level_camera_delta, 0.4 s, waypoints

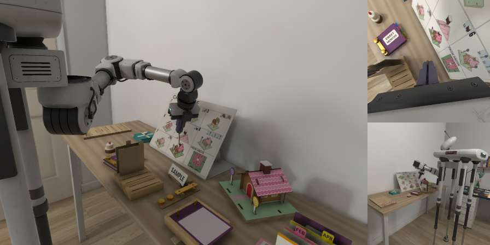R -7 284 851, -16 91 38, 92 0 40, 2. Base. Camera 1301, 1 29 96, 100 -4 0

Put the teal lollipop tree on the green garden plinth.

R607508401499505500498 B500500500
